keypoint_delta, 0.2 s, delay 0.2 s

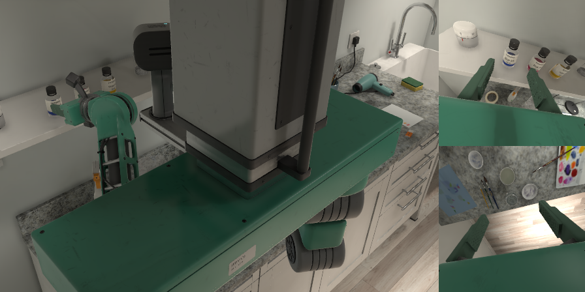R 132 849 1234, 0 100 0, 73 0 68, 104. L -378 621 1054, -65 31 69, 73 0 68, 66. Base. Camera 1198, 1 58 81, 100 -1 0

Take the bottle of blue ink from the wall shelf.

R500500500 L493505508499501499499501499
